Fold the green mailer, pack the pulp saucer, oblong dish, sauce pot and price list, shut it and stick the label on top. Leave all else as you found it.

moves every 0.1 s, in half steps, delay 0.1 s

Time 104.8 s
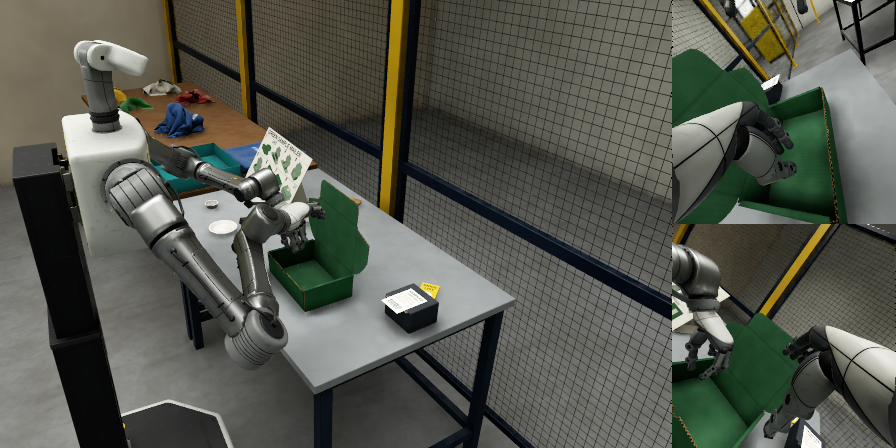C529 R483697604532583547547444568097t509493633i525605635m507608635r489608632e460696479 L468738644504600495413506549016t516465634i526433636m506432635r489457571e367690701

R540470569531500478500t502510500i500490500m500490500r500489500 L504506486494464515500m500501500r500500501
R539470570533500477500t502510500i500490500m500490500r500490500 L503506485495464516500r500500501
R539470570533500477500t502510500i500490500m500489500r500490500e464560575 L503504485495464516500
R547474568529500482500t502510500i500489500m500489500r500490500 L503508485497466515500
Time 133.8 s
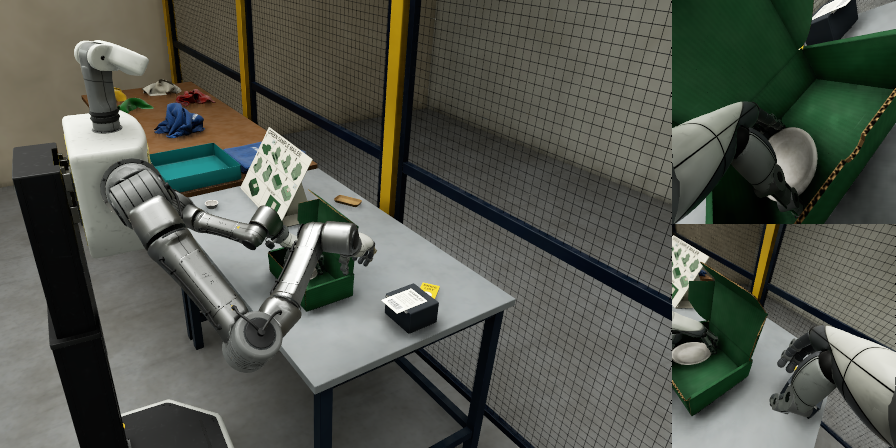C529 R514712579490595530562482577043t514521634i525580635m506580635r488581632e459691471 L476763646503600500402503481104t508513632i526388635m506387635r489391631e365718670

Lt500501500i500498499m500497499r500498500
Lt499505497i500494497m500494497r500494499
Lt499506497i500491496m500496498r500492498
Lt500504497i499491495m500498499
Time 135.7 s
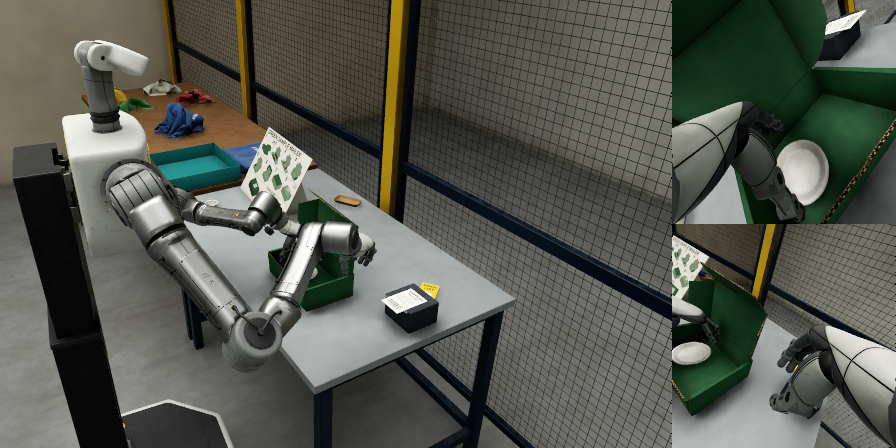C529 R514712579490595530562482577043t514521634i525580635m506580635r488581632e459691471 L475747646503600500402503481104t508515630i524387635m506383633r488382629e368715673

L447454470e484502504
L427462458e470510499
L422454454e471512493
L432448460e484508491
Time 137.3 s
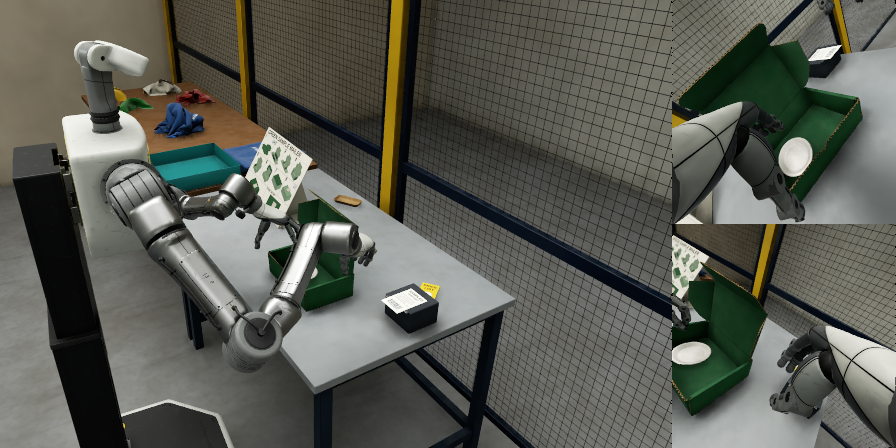C529 R514712579490595530562482577043t514521634i525580635m506580635r488581632e459691471 L458730637507600502402508484104t508515630i524387635m506383633r489382629e361712681

L502480533502512487500e492436580
L498476538500512488500e487420587
L494472542499514489500e482406592
L488470548498514492500e478392592
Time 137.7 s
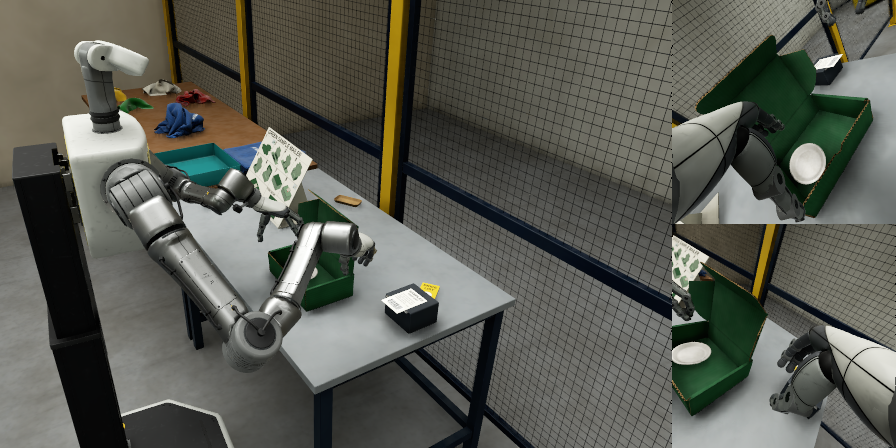C529 R514712579490595530562482577043t514521634i525580635m506580635r488581632e459691471 L459726644516599502402516493104t508515630i524387635m506383633r489382629e358696698

L479468553496512493500e471382587
L472462557494512497500e462370580
L465458561492510498500e455362568
L459454562489506501500e449360556
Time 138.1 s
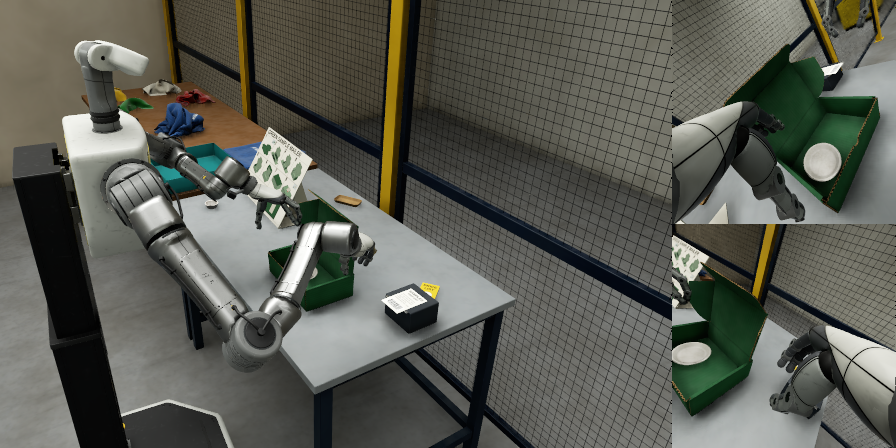C529 R514712579490595530561482577043t514521634i525580635m506580635r488581632e459691471 L455719655520598499402520502104t508515630i524387635m506383633r489382629e351670715

L454452562488502502500e445360542
L451448559486500503500e440362528
L449444556486498503500e437372514
Re503500505 L447444550486494503500e437382503
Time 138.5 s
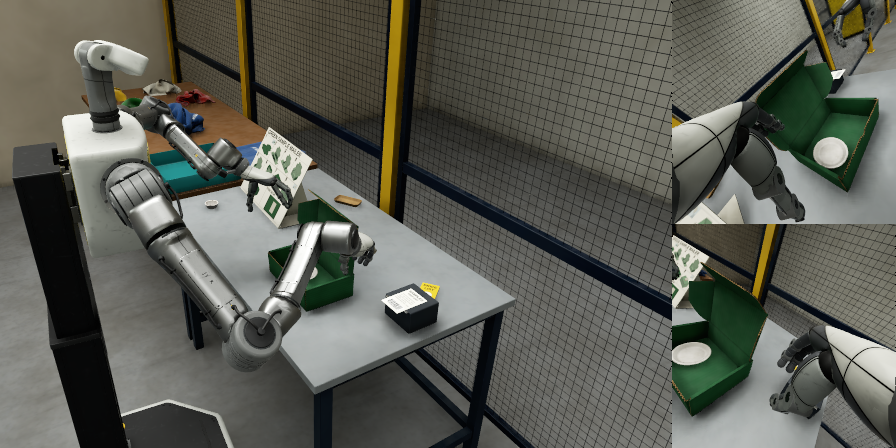C529 R514712579490595530561482577043t514521634i525580635m506580635r488581632e459691471 L446709668518598490402519501104t508515630i524387635m506383633r489382629e337642721

L451446543485492502500e443394493
L456448536485492502500
L461454528487494501500
L466460521489494501500
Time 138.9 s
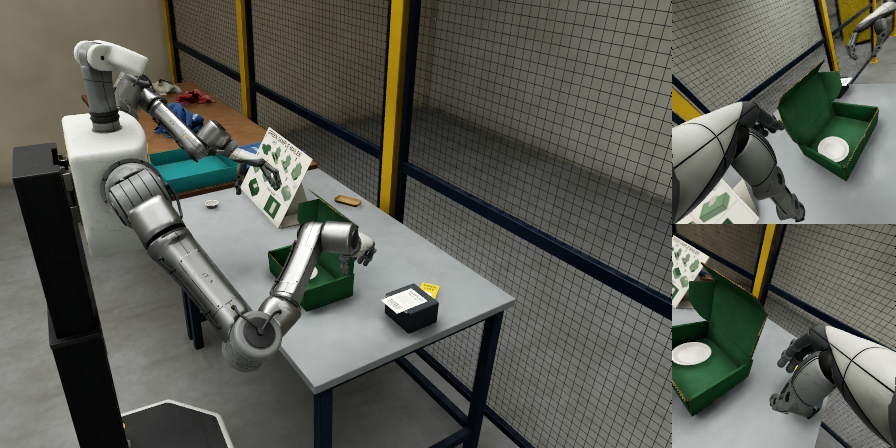C529 R514712579490595530561482577043t514521634i525580635m506580635r488581632e459691471 L436698676518596481402517494104t508515630i524387635m506383633r489382629e325623719

L475470516491494500500e470458487
L483478510493496499500e481470490
L490488503e493484495
L496496500
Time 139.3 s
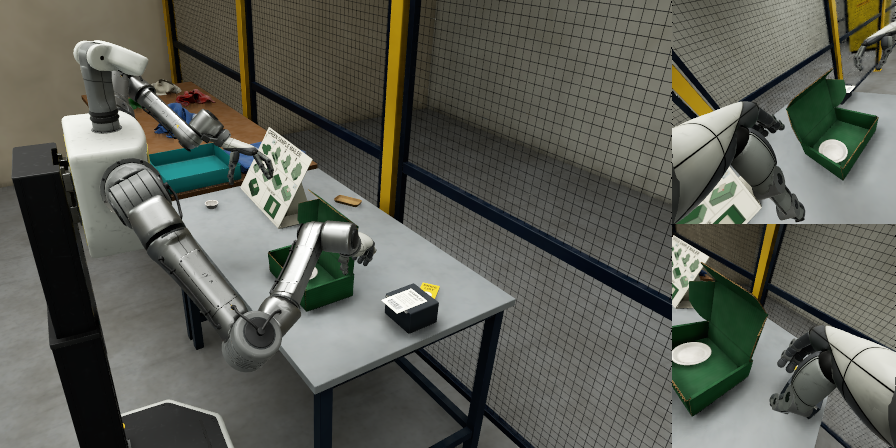C529 R514712579490595530561482577043t514521634i525580635m506580635r488581632e459691471 L431692679519595476402517490104t508515630i524387635m506383633r489382629e319616717

hold
hold
hold
B503504496
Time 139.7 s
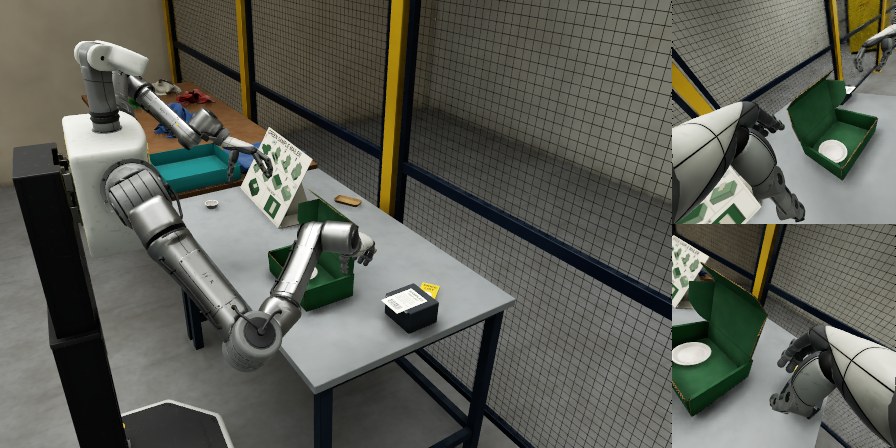C529 R514712579490595530561482577043t514521634i525580635m506580635r488581632e459691471 L431692680519595476402517490104t508515630i524387635m506383633r489382629e319616717

B510512487
B519521477
B527530467
B534538459
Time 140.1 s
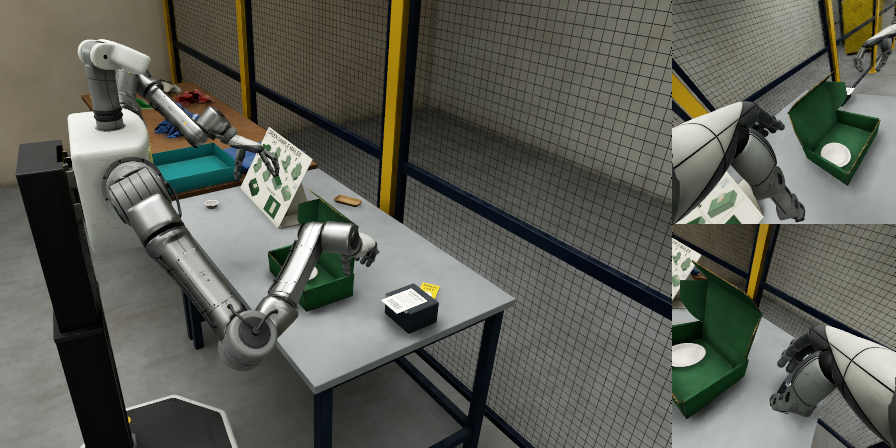C529 R517712578492595530566482573043t514521634i525580635m506580635r488581632e456691475 L441692684518595475402517496104t508515630i524387635m506383633r489382629e332616729

B539543453
B543546449
B544547446
B543547447
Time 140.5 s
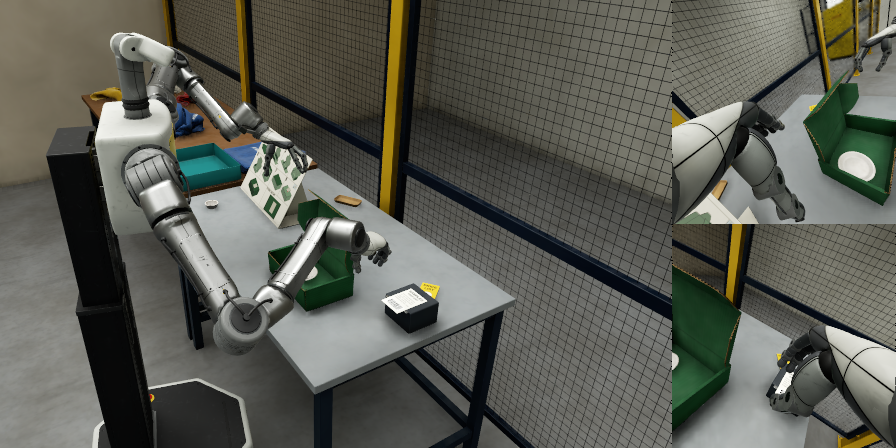C529 R526712580497595531576482562043t514521634i525580635m506580635r488581632e450691486 L467692696514595472402517510104t508515630i524387635m506383633r489382629e365616755

B541544451
B537539456
B530533463
B522526472
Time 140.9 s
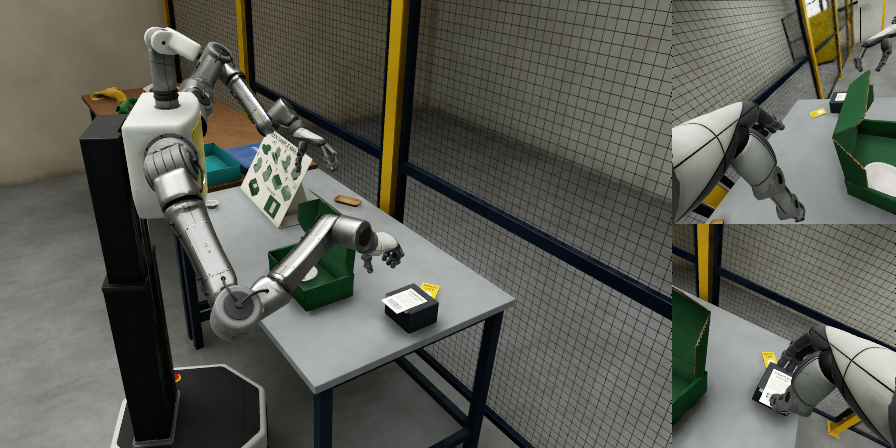C529 R534712579501595531584483552043t514521634i525580635m506580635r488581632e446691495 L490693702510595471404517523104t508515630i524387635m506383633r489382629e397616773

B514516483
B506506493
hold
hold
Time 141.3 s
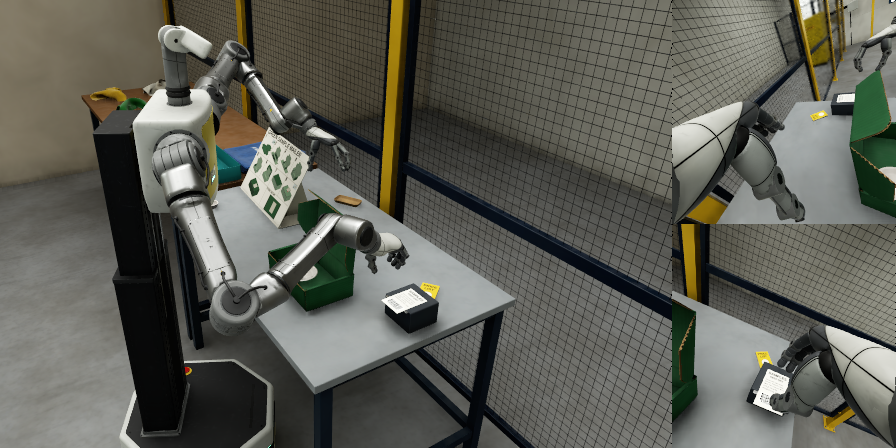C529 R536712578502595531585482549043t514521634i525580635m506580635r488581632e445691497 L496692702509595470405517526104t508515630i524387635m506383633r489382629e405616777

hold
hold
hold
hold
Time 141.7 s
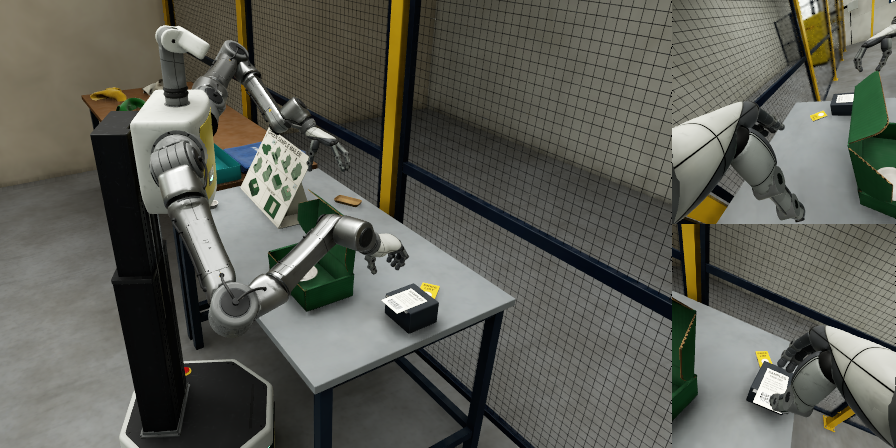C529 R536712578502595531585482549043t514521634i525580635m506580635r488581632e446691498 L496692702509595470405517526104t508515630i524387635m506383633r489382629e405616777

hold
hold
hold
L499498507t500499500i500496498m500501500r500501500
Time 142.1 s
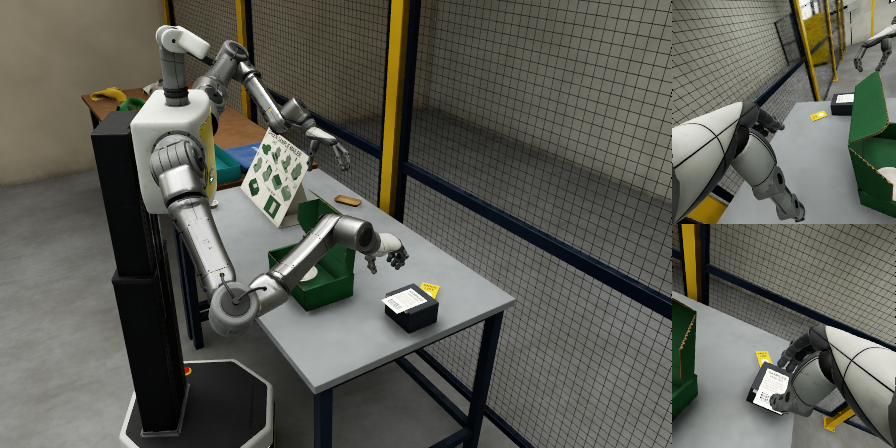C529 R536712578502595531585482549043t514521634i525580635m506580635r488581632e446691498 L495692702509595471405517526104t508515630i524387635m506383633r489382629e405616777

L508496544504502500500t500502498i500493496m500497498r500498498
L518492582509506500500t499506497i500494496m500494496r500494496
L522490602512506500500t499508496i501487492m500491494r500491495
L524490606512506500500i500494495m500494496r500494496
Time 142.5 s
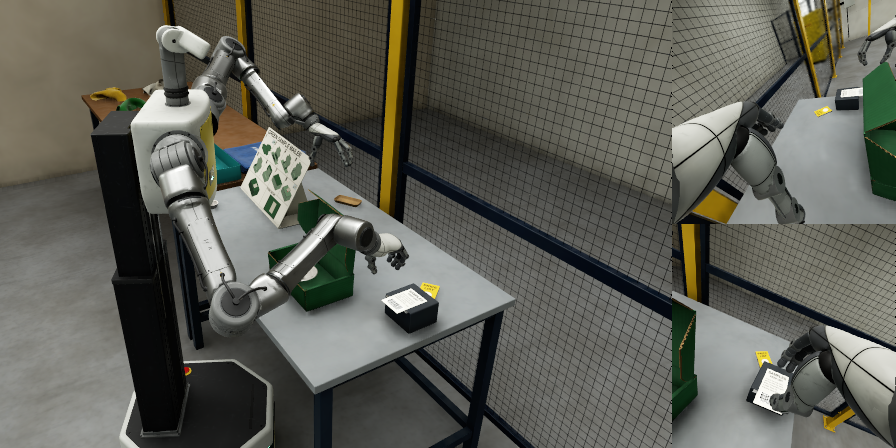C529 R536712578502595531585482549043t514521634i525580635m506580635r488581632e446691498 L499691717508596475406515530104t508520627i525381631m506377629r488376625e401610776

L524490606513506502500i500493496
L523490604513506502500i500497498
L520490603513508502500
L521488605513508502500
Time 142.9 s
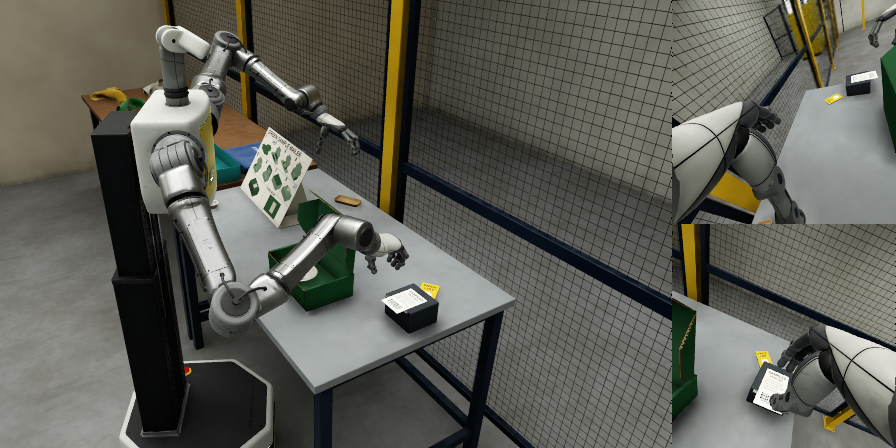C529 R536712578502595531585482549043t514521634i525580635m506580635r488581632e446691498 L504690739506598482407512536104t507522627i525375627m506374627r488374623e400607775

L523488604513506502500t500502500
L522490602513506502500
L520490603513508502500
L522492602513508502500
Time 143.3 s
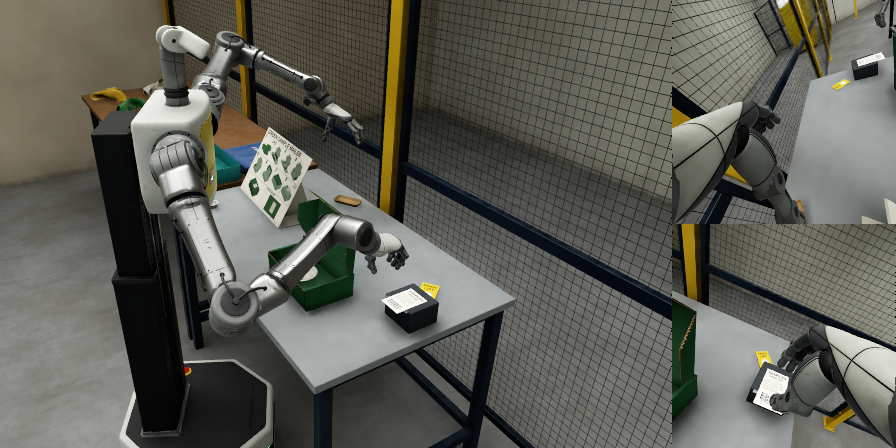C529 R536712578502595531585482549043t514521634i525580635m506580635r488581632e445691498 L510688762504599489409508541104t507524626i525374626m506374627r488374623e404608775

L523494599513506502500
L521502591512506500500e545512498
L514522575510504501500
L509544554509502500500
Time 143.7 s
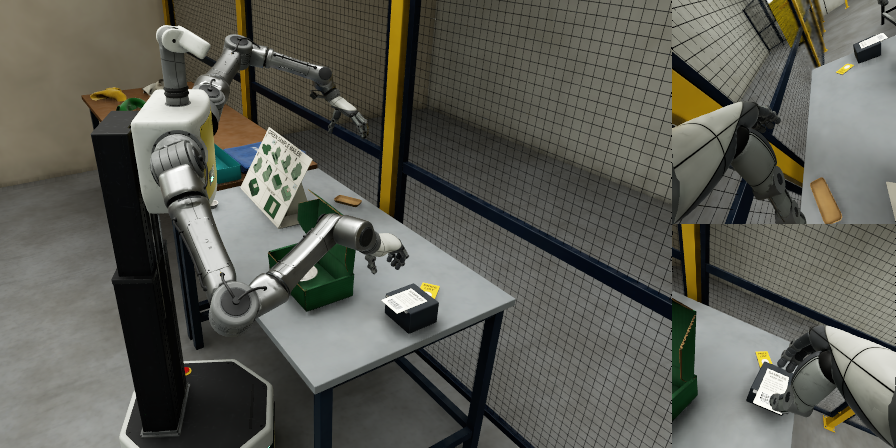C529 R536712578502595531585482549043t514521634i525580635m506580635r488581632e445691498 L514689781503600496411505546104t507524626i525374626m506374627r488374623e412611775

L505574529
L501592511503500501500
L499602503
L497604499502500499500e537548498
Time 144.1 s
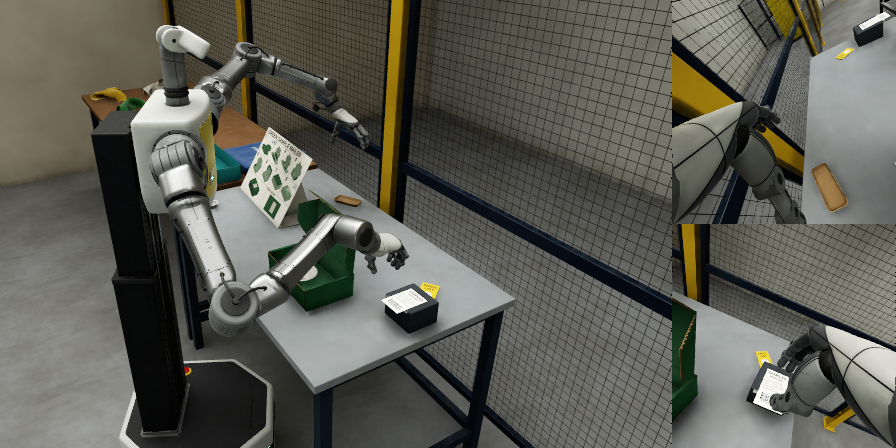C529 R536712578502595531585482549043t514521634i525580635m506580635r488581632e445691498 L516708786503600498412503547104t507524626i525374626m506374627r488374623e420619776

L496606497
L496606497
L496608497
L497606499e521592493
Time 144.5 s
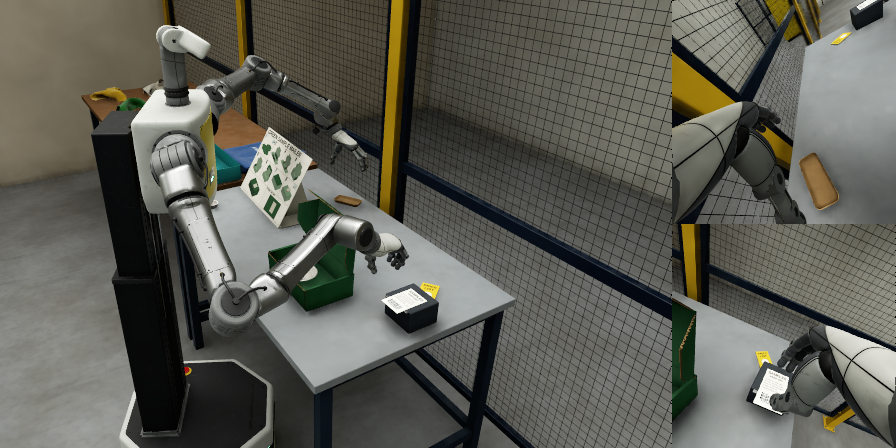C529 R536712578502595531585482549043t514521634i525580635m506580635r488581632e445691498 L515731786503600498412504547104t507524626i525374626m506374627r488374623e426632775

L499606498
L496600497
L498562497
L498520497
